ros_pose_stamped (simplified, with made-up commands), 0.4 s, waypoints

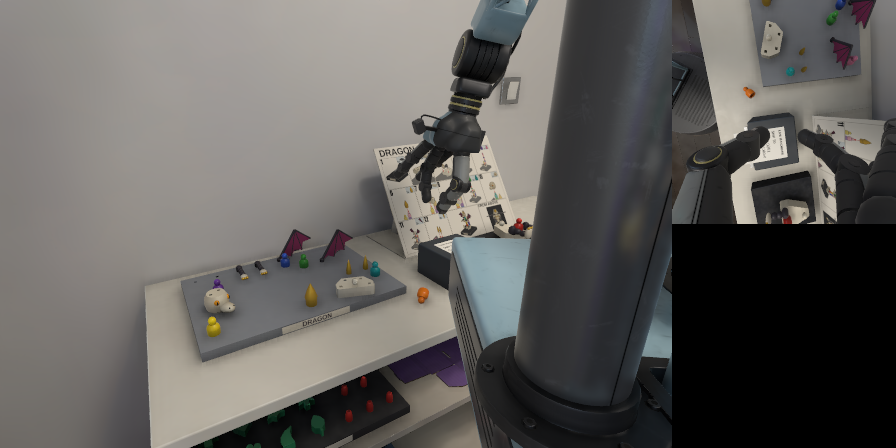R 544 220 192, 0 24 -97, 88 45 11, 37, tips 0 -31 176, 30 125 157, 0 29 178, -30 125 157. Camera -233 291 409, 93 17 -34, 17 -98 -4
pose: {position: {x: 0.5441, y: 0.2201, z: 0.1923}, orientation: {x: -0.512, y: -0.850, z: -0.103, w: 0.064}}
gripper: {position: 0.0370}
thumb: {thumb_x: 0.0000, thumb_y: -0.0313, thumb_z: 0.1759}
index: {index_x: 0.0303, index_y: 0.1248, index_z: 0.1568}
middle: {middle_x: 0.0000, middle_y: 0.0290, middle_z: 0.1781}
ring: {ring_x: -0.0303, ring_y: 0.1246, ring_z: 0.1571}

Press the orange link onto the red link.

pose: {position: {x: 0.5208, y: 0.2259, z: 0.1812}, orientation: {x: -0.721, y: -0.676, z: -0.144, w: 0.059}}
gripper: {position: 0.0372}
thumb: {thumb_x: 0.0000, thumb_y: -0.0315, thumb_z: 0.1757}
index: {index_x: 0.0303, index_y: 0.1245, index_z: 0.1571}
middle: {middle_x: 0.0000, middle_y: 0.0296, middle_z: 0.1781}
ring: {ring_x: -0.0303, ring_y: 0.1249, ring_z: 0.1573}
